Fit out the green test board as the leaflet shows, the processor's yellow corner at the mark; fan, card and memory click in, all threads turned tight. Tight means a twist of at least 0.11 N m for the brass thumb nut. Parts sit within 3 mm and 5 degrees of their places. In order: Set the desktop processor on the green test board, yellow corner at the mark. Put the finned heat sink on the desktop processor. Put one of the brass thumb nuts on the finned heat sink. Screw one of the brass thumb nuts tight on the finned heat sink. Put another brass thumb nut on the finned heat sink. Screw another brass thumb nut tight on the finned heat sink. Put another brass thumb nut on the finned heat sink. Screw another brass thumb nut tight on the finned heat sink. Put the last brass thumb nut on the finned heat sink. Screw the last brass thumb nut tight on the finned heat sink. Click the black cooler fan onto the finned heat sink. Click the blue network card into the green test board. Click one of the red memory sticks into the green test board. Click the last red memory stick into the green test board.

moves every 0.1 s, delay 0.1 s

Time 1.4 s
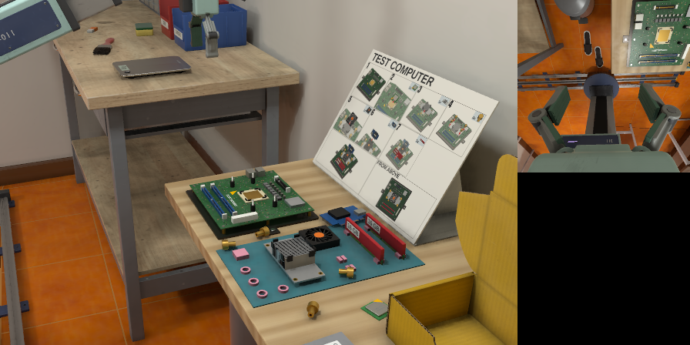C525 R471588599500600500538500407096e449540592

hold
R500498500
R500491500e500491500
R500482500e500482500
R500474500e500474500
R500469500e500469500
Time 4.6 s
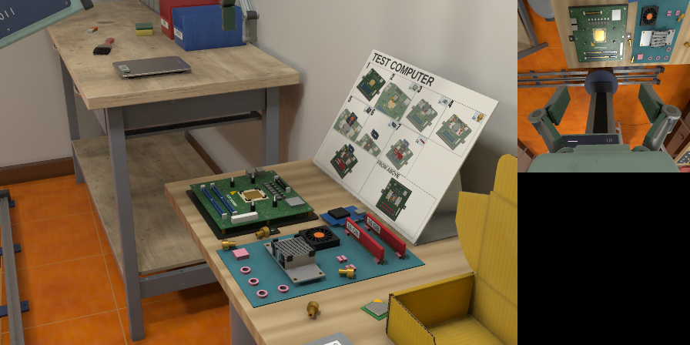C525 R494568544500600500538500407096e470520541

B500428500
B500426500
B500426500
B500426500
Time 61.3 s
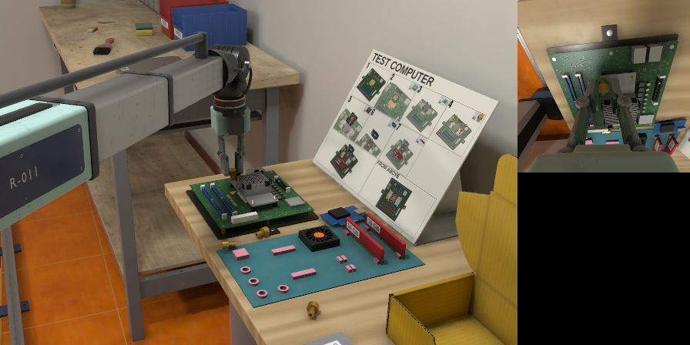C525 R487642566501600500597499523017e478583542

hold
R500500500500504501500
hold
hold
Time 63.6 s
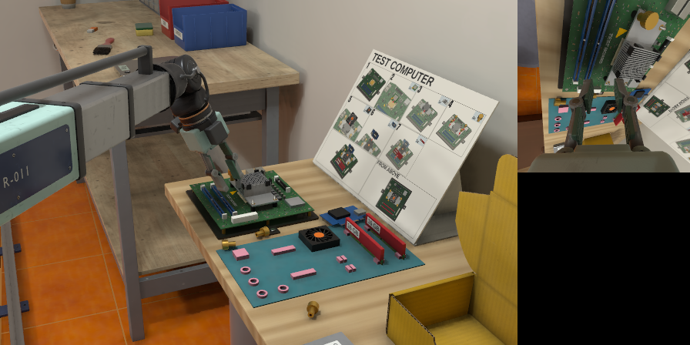C525 R486637539543590506561467572031e455583512

R499505450479465473500
R498508451477467473500
R498512454477472474500
R498516461479477478500
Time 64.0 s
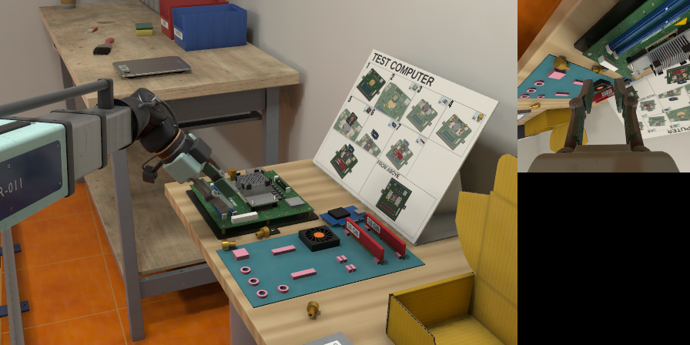C525 R485639521567574510512476596031e442592491

R499516472484484484500
R499514483489490490500
R499509492
hold
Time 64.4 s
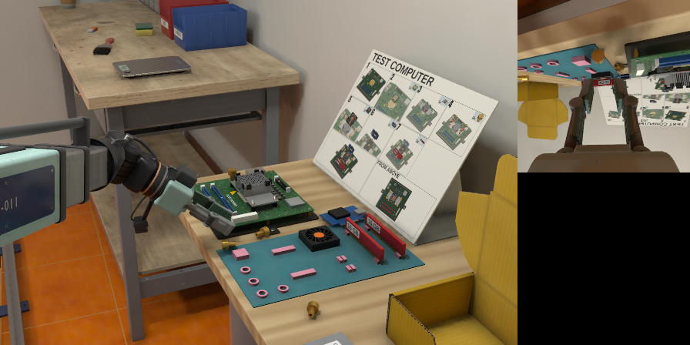C525 R485644510579560512486498599031e435603479

hold
hold
R500502500500500500500
R500505500
R500510500
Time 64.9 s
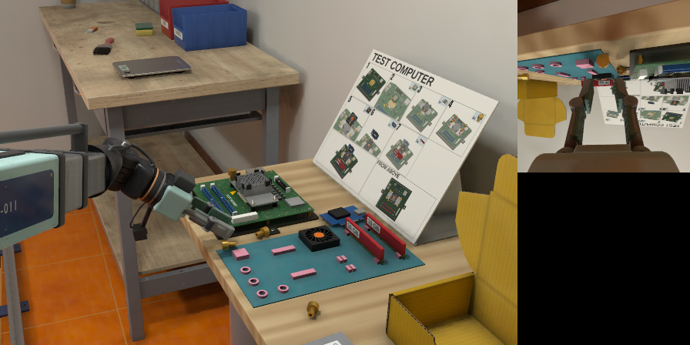C525 R484645509580559512485500599031e435604478

R500515500
R500517499
R500516499500499500500
R500512500
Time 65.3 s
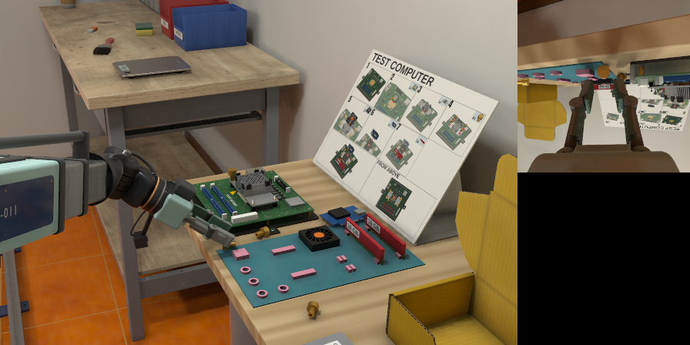C525 R485651509580559512485500599031e435609478

R500508500
hold
hold
hold
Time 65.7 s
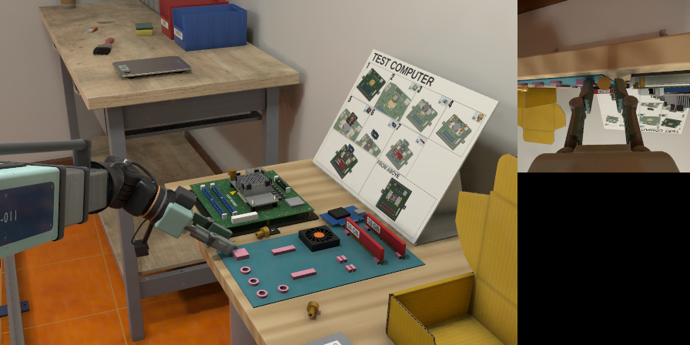C525 R485653509580559513484500599031e435611478

R500500500500500500469
hold
hold
hold
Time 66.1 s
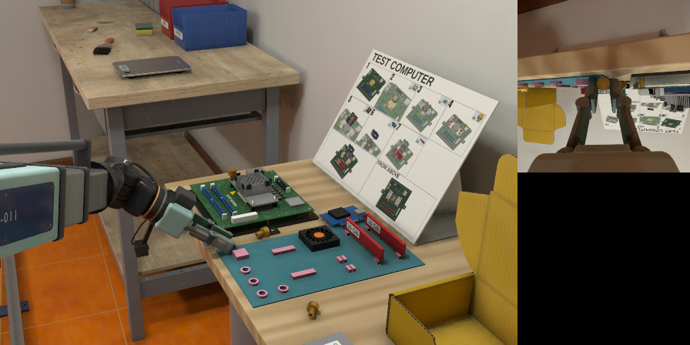C525 R485653509580559513484500599017e435611478

hold
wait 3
R500493501501501500500
R500483503504503501500
R502468510511509504500
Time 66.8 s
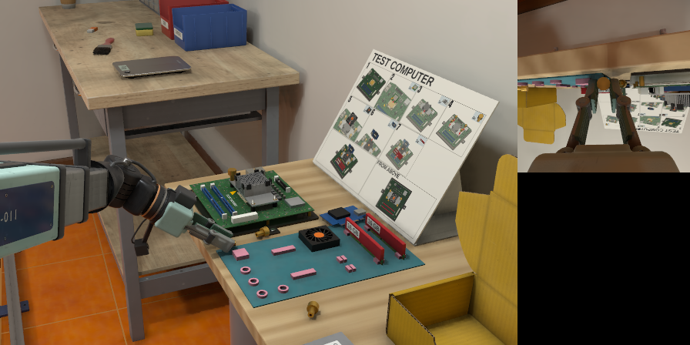C525 R485652509580559513484499599017e435611478

R503456518520515506500
R505453529531523510500
R506458536538529512500
R507470540543533514500
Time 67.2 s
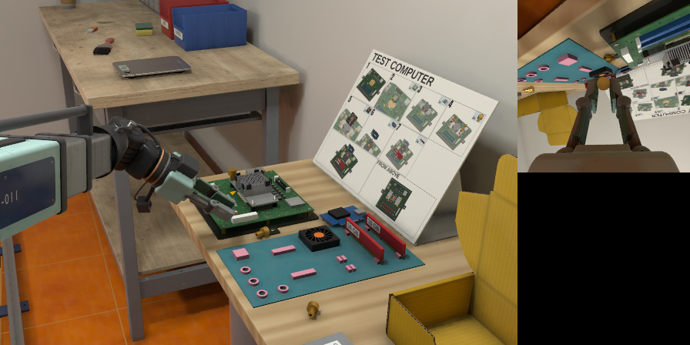C525 R486637516577562514506472596017e437598483

R508482542544536515500
R508491542544537515500
R508495543543538516500
R507498542542539516500
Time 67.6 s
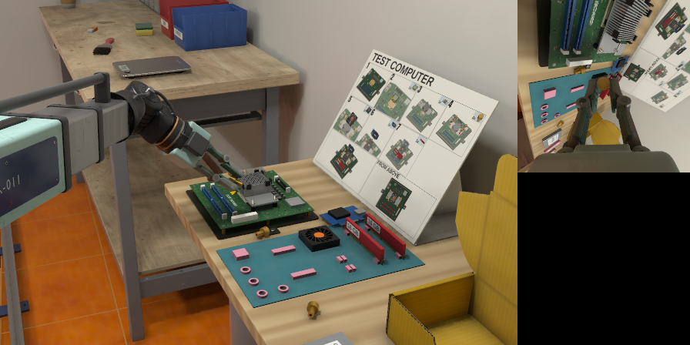C525 R489631533571569516555432549017e443588499

R507500542542540517500
R507501542541541517500
R507502542540541518500
R508503542539542518500
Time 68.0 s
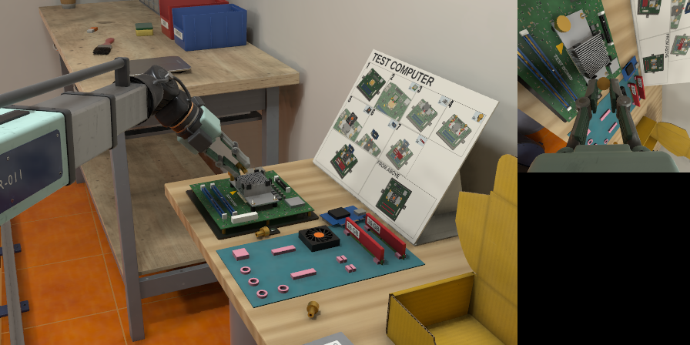C525 R491631548564574519577439480017e449586513

R508504542538543518500
R508508542536543518500
R507511540534542518500
R505517534528536516500
